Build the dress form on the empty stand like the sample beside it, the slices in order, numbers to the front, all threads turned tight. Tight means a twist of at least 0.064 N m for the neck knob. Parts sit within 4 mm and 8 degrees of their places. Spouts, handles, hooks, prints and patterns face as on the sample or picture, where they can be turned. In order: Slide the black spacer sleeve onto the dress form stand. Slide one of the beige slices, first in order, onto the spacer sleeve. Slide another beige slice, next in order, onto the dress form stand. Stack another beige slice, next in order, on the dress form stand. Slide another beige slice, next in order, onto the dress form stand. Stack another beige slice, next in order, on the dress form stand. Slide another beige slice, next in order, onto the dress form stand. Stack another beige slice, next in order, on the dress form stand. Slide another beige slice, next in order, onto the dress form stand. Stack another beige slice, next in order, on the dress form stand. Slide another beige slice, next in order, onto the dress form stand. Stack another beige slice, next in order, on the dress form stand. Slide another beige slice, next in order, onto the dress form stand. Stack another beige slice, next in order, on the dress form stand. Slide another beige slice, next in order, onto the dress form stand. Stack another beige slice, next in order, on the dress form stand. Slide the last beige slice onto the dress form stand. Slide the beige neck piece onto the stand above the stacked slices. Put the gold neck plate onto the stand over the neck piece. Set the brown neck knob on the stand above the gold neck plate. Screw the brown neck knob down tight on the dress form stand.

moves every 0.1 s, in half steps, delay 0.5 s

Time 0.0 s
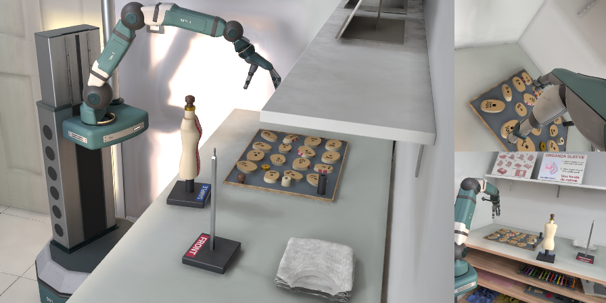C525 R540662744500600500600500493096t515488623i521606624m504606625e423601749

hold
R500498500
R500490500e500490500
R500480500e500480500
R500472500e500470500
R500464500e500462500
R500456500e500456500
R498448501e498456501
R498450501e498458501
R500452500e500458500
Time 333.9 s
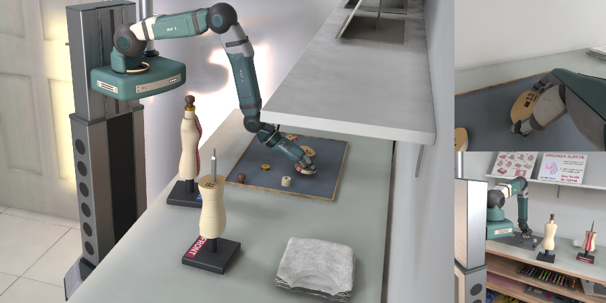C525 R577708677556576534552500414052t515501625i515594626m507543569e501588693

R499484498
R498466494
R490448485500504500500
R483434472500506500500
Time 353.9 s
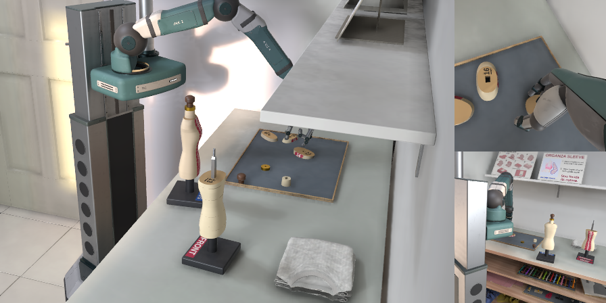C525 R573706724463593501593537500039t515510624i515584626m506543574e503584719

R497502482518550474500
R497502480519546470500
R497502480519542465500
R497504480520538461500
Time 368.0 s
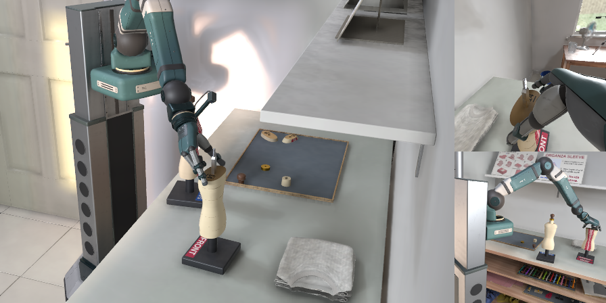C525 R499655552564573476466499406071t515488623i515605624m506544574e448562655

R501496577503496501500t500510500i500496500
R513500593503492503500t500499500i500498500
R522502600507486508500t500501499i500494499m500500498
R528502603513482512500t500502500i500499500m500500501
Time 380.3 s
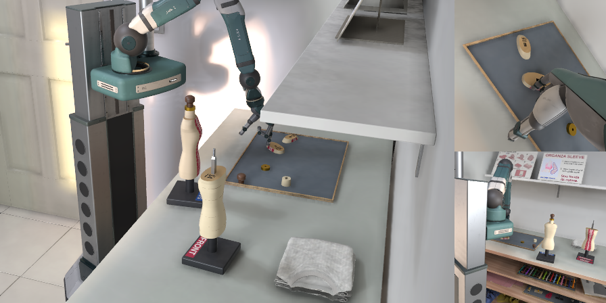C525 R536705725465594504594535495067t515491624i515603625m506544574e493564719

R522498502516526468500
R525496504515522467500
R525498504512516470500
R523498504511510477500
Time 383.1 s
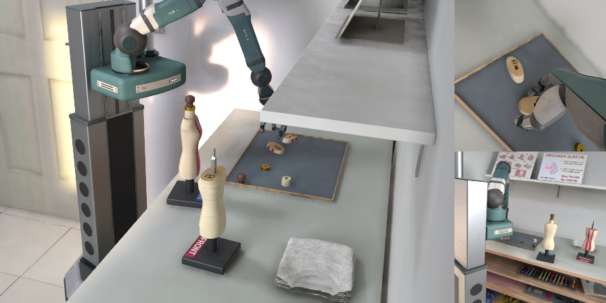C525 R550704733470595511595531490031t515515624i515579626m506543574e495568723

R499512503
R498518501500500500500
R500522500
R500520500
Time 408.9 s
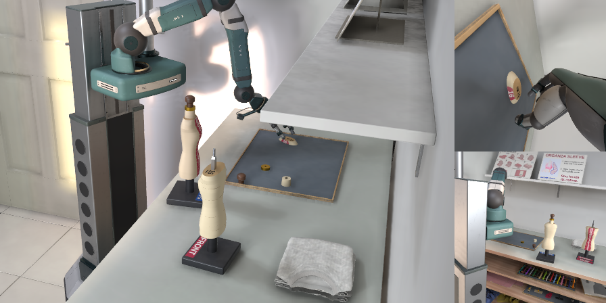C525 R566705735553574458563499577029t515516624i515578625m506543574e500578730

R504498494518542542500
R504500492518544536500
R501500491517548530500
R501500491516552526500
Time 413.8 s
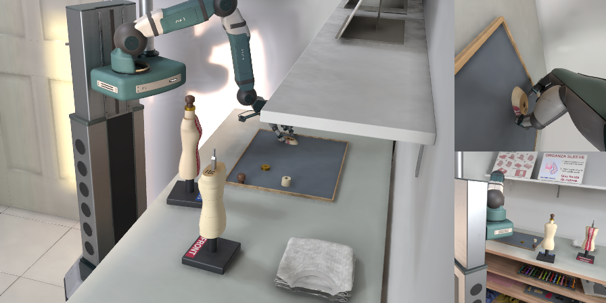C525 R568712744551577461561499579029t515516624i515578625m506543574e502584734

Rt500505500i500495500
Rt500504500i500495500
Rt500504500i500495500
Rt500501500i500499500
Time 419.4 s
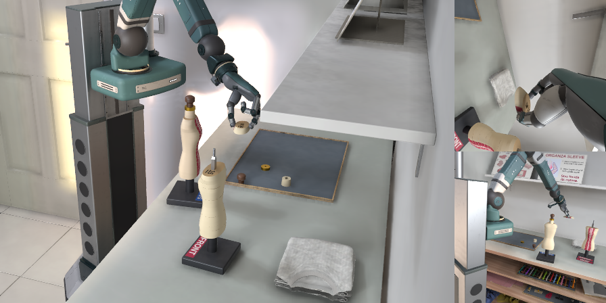C525 R517639593488576436598499481020t515522624i515571625m506544567e451542683

R474496429498510501500
R481500449498506501500
R487502466
R494500483500502500500
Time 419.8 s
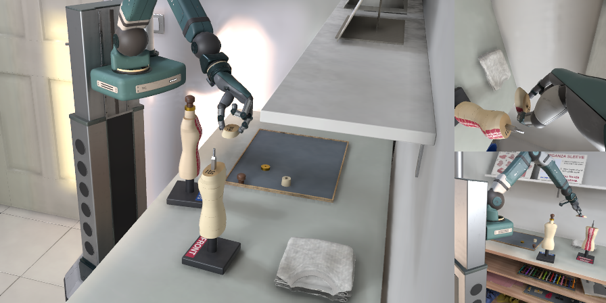C525 R510633572481576438596500470020t514522624i515571625m506544566e451546674

hold
hold
hold
R490500497499502498500
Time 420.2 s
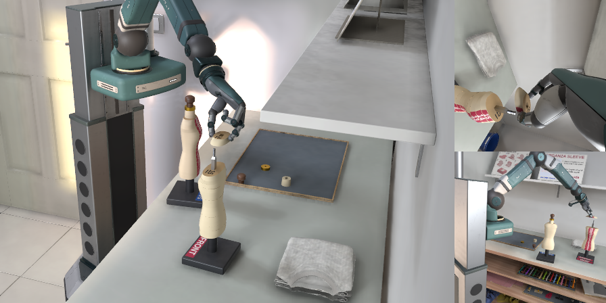C525 R504632556477576439593499463020t514522624i515571625m506544566e451552666

R481500494499506496500
R483506494499506496500
R490512497500504496500t502505499
R496516500
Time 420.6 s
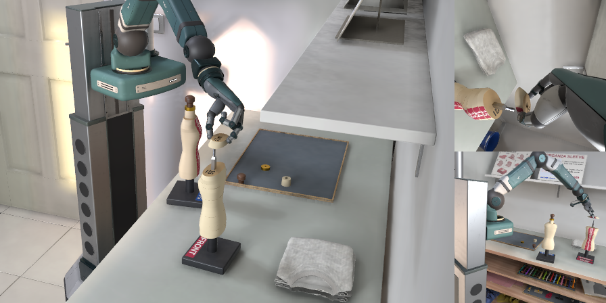C525 R503632554476576440593499463020t514522624i515571625m506544566e451553665

R497516499
R500516500500500500500
R500514500
R500508500
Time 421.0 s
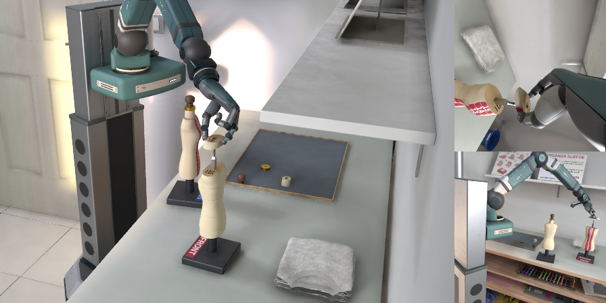C525 R500633553476576440591497460020t514522624i515571625m506544566e450553665

hold
hold
R500508500499498503500
R502516499500496504500
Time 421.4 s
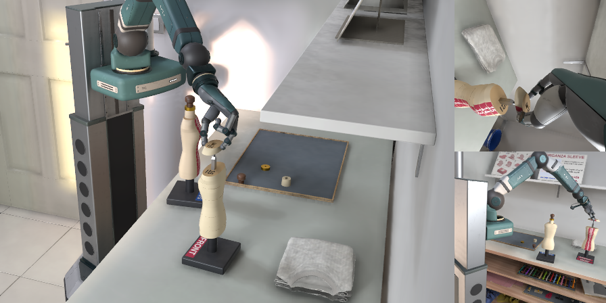C525 R500636553476577440591496459020t515522624i515571625m506544566e450554664

R502518499
R500518500
R501518502
R500520500
R500522500t499506499
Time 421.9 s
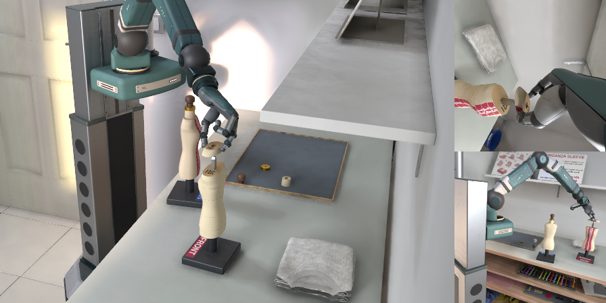C525 R500638553476576440591497460020t515522624i515571625m506544566e451555663

R500526500
R500526500
R500524500
R500518500
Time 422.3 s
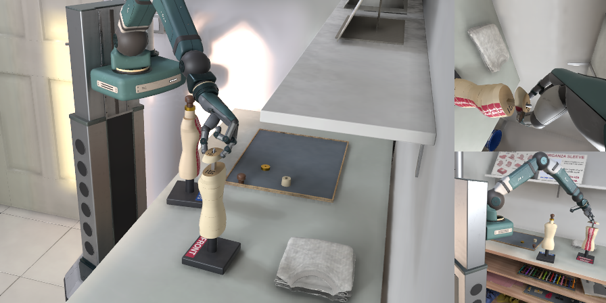C525 R500642553476576440592498460020t515522624i515571625m506544566e451556662

R500512500t501504499i501496499
Rt500501500i500499500
Rt500499500i500501500
Rt500497500i500503500
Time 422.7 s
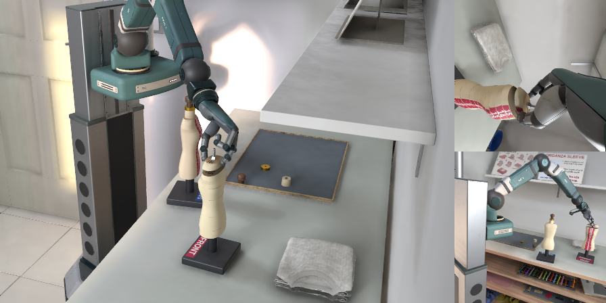C525 R500647553476576440592498460020t514522624i515571625m506544566e452559660

Rt500495500i500505500
Rt501494500i500507500m500499504
Rt501496500i500505500m500500506
Rm500500506
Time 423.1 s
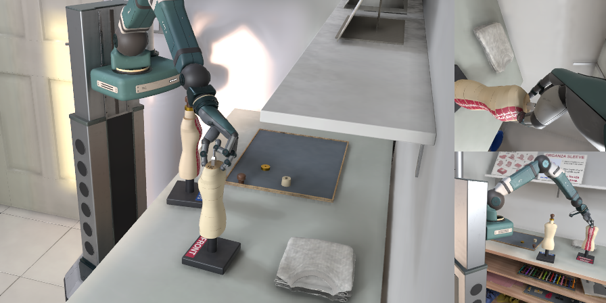C525 R500650553475576440592498460021t514522624i515571625m506544566e453559659

Rm500500504
Rm500500503
hold
hold
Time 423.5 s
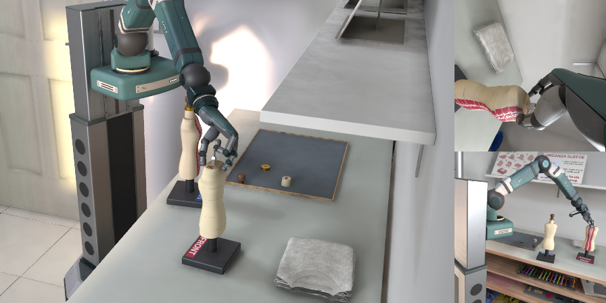C525 R500649553476576440592498460028t514517624i515576625m506544567e453559659

R503490509500498500500t500502500i500498500
R508480521t500506500i500495500m500500498
R514474537500494500500t500501500i500499500m499500500
R519480551500492500500t500505500i500495500m500500499
R527496562502492499500t500501500i500498500m500500501
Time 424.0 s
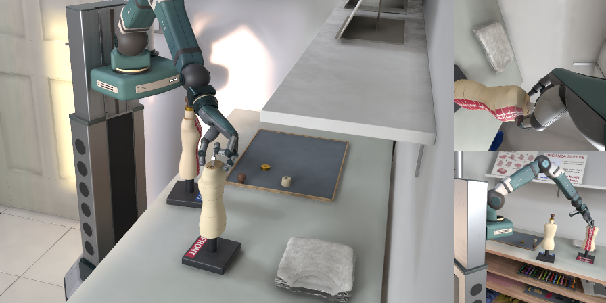C525 R500649553476576440592498460031t515515624i515579625m506544574e453559659

R535514572506492498500t500503500i500496500
R542528578513496495500t500500501i499500500
R545538581523502494500t500500501i500501500
R547542581529508491500t500499500i500501500
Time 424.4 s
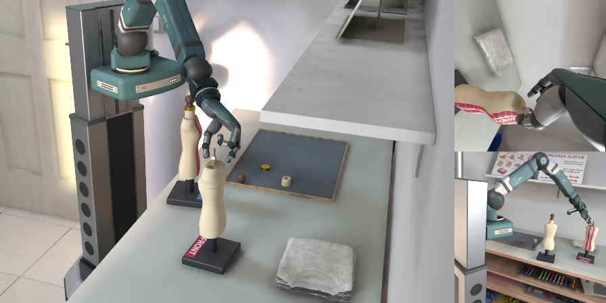C525 R503645560478576438593498464026t515518624i515576625m506544573e452554665

R549542580532512488500
R549544580533518486500
R548544578534522483500
R547544574534526483500
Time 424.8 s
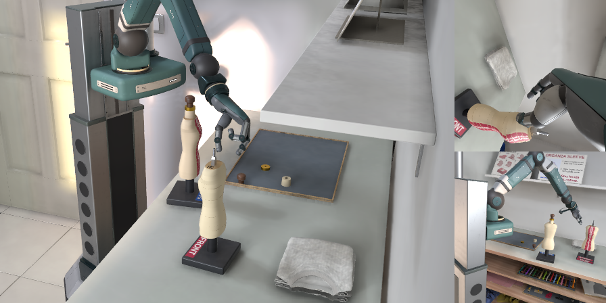C525 R510649574481580443594498466023t515520625i515573625m506544574e454551669

R544542571534530481500
R540540568533534479500
R538538567530534478500
R537536565525534476500
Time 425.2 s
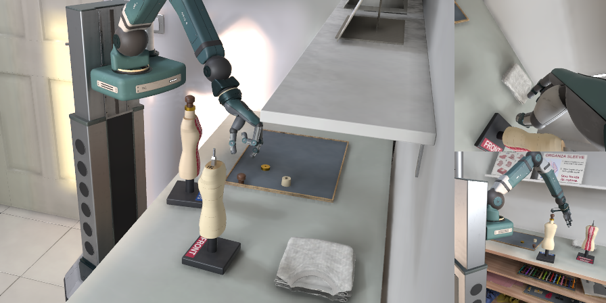C525 R522660594486594468589498454024t515519624i515574625m506544574e460552672

R536538563524534474500
R536540568524534472500
R535542570523532470500
R539544575520530469500
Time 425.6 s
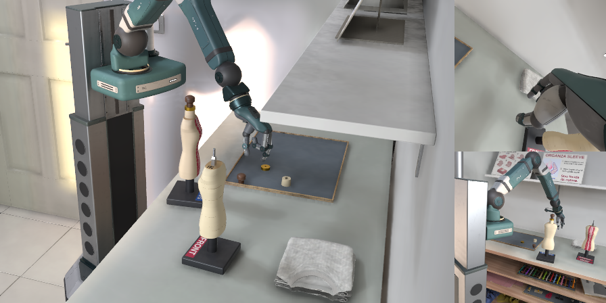C525 R530669609496600494575499434024t515519624i515574625m506544574e465554674

R541548581520526467500
R542550585518520468500
R544552584516516468500
R543556580514510474500
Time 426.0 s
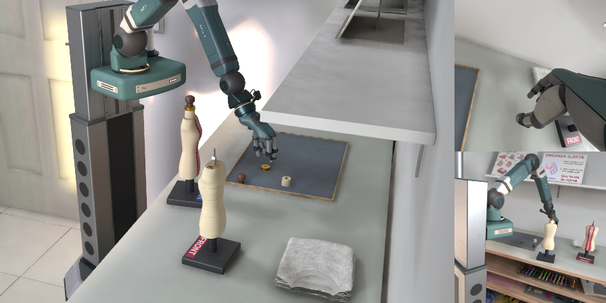C525 R538676622514599508559498419024t515519624i515574625m506544574e469556675

R538558573511504477500
R531558559507500485500
R522556543505498490500
R513546523
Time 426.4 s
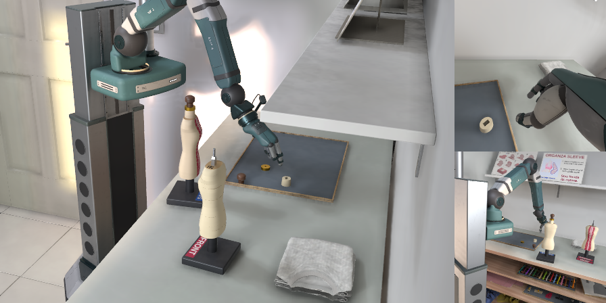C525 R548688642541589518542498409024t515519624i515574625m506544574e480564679

R506532511
R501516504
hold
hold
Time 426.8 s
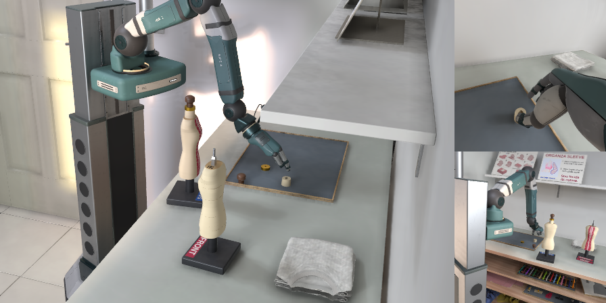C525 R555700654552582522541499409024t515519624i515574625m506544574e490575681

hold
R503500490500502500500
R506504483501504497500
R505510485501504497500
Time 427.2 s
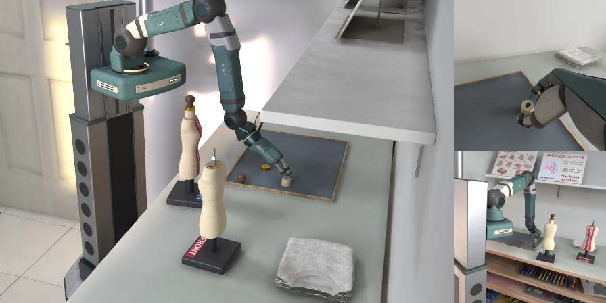C525 R556705656553582523541499409024t515519624i515574625m506544574e492579681

R503518490501504497500
R500524496501502497500
R499526498
R500522500
R500516500t500505500i500495500
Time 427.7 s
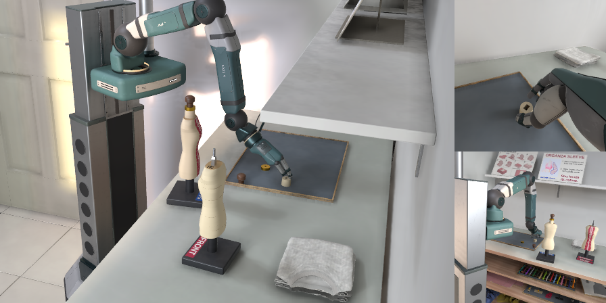C525 R557706653554581522540499408024t515519624i515574625m506544574e492581679

hold
R499502498t500505500i500495500
R499500498t500504500i500495500
Rt500504500i500495500
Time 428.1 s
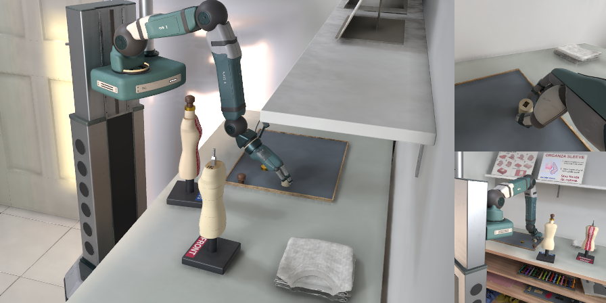C525 R557710653555580522539499408024t515519624i515574625m506544574e493585678

Rt500504500i500494500
Rt500503499i500496499
Rt501505498i501495498m500500497
hold
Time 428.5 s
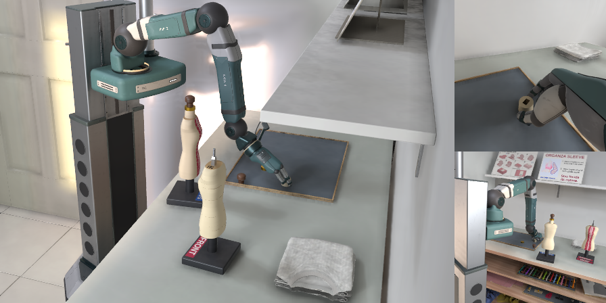C525 R557712653555580522539499408017t515524624i515569626m506544574e494587678

R503498501496494508500t501508499i501493499m500500497
R504498500492486518500t500507499m500500497
R504498500484474527500
R505498502480466533500m500500497
R507498502478460534500
R507498502478460532500
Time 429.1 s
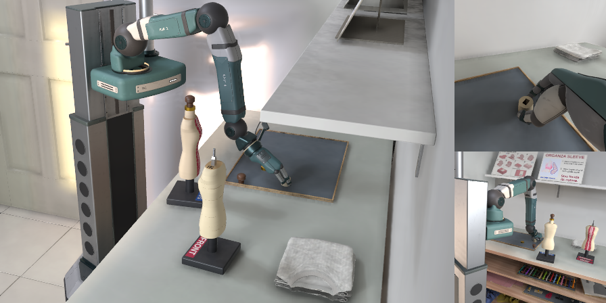C525 R557712653554581522539499408014t515526624i516567625m506544571e494587678

R504498500482468521500
R503500501490480512500
R500498500498498501500
R497498499508514493500
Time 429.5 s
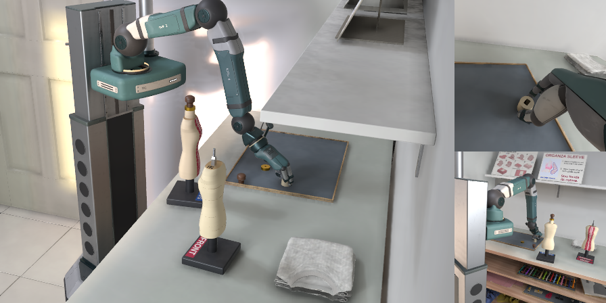C525 R558712653532592520557498418014t515526624i516566626m506544568e493583679

R497498499514522486500
R497496499515526482500
R495496498513522482500
R495496498510518488500
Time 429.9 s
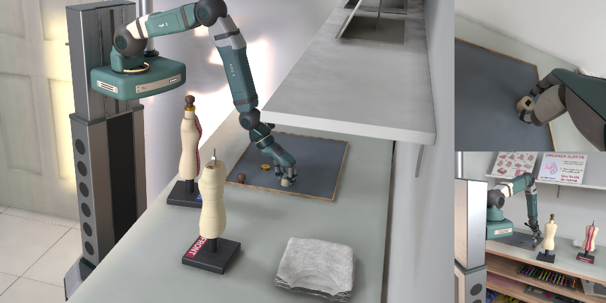C525 R558712653516598514572499431014t515526624i515566626m506544567e493582680

R497488499506510493500
R500480500
R500478500
R500482500
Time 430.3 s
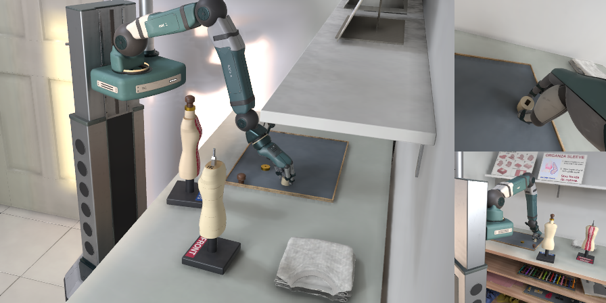C525 R558711653530593520559498419014t515526624i515567626m506544567e493582680

R500488500
hold
hold
hold
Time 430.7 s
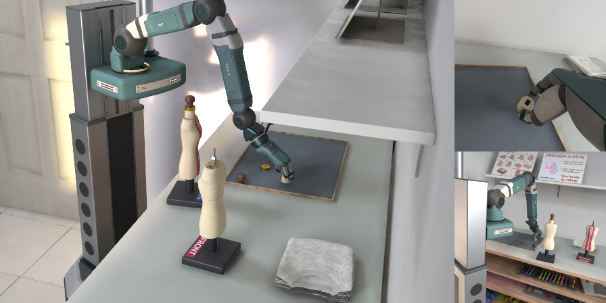C525 R558708653534592521555499416014t515526624i515567626m506544567e492580680

R500486500
R499470496
R494450489500502500500
R490436480500504500500
R483426466500508500500
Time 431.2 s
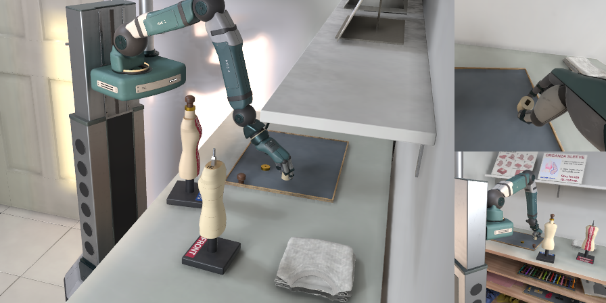C525 R557706653534592521555499417014t515526624i515567626m506544567e491578680

R475422450500510500500
R467426433500514500500
R461436425500514500500
R460444421499516503500
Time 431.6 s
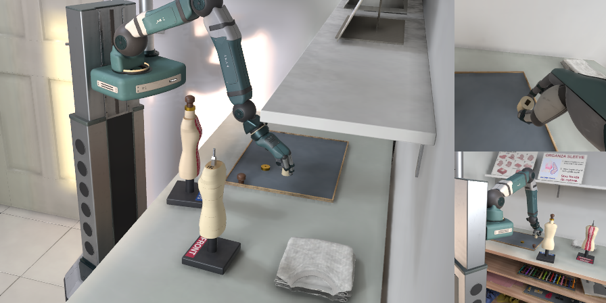C525 R557700652534592521555499416014t515526624i515567626m506544567e489573681

R459446419499516503500
R459446417498516501500
R459446417498516501500
R459446417499514503500
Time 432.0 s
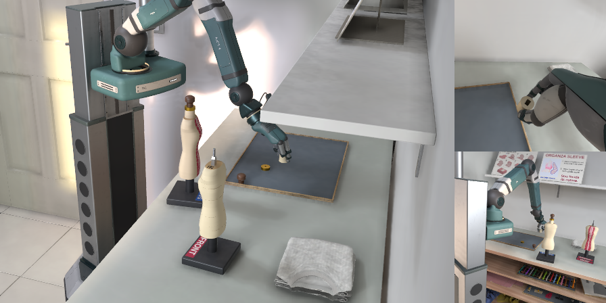C525 R551682640536592518547499412014t515526624i515567626m506544567e477560680

R459446417499514503500
R459446417498514501500
R457446418498514501500
R457444418498514501500
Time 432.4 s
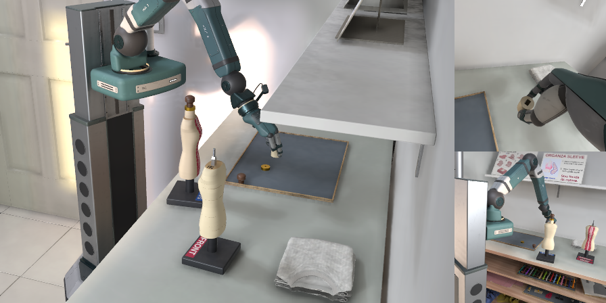C525 R543671623537592513536499407014t515526624i515567626m506544567e468554677

R457446418500514500500
R459448417501514502500
R459446417499512503500
R457446418498512501500
